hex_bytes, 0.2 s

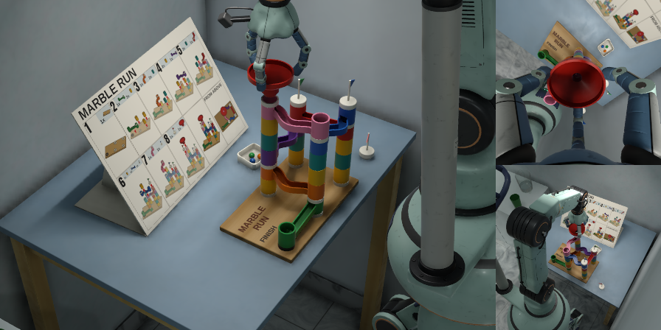R 39 875 1313, -2 100 -2, 38 3 93, 84, tips 0 -54 146, 42 23 147, -41 23 146. Base. Camera 1202, -1 65 76, 100 1 0

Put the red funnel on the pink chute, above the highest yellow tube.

801800872800800800841800800800800800800800800800800800800
